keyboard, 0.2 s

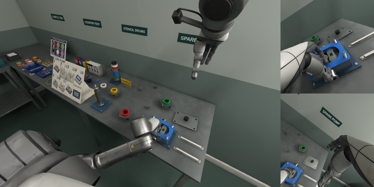R 201 211 382, 0 100 0, 52 0 85, 104, tips 9 -10 133, 25 112 135, 7 113 135, -11 113 131. L 98 656 381, 15 99 -2, -50 6 -86, 5, tips 17 -36 123, 19 -66 124, 7 -49 67, -11 -46 61. Base. Head 31 41. Camera 719, 0 66 75, 100 0 0

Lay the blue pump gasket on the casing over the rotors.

L> x2 thumb -1 11 4 index -2 -11 6
